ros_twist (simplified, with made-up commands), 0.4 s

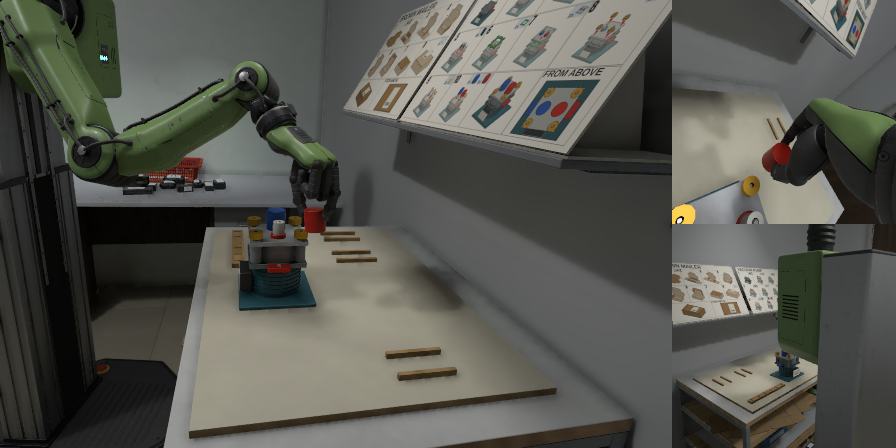R 622 -370 1010, 8 -6 -100, 82 -57 10, 17, tips 15 24 124, 16 67 125, 7 45 62, -10 43 56. Base. Camera 629 -1018 1193, 4 95 -30, 100 -2 7

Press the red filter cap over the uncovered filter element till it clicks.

twist: {linear: {x: -0.136, y: 0.078, z: 0.025}, angular: {x: 0.12, y: 0.17, z: -0.15}}
gripper: {position: 0.002}
thumb: {thumb_x: 0.000, thumb_y: 0.000, thumb_z: 0.000}
index: {index_x: 0.000, index_y: 0.000, index_z: 0.000}
middle: {middle_x: 0.000, middle_y: 0.000, middle_z: 0.000}
ring: {ring_x: 0.000, ring_y: 0.000, ring_z: 0.000}
cmd_vel: {linear: {x: 0.000, y: 0.000}, angular: {z: 0.000}}
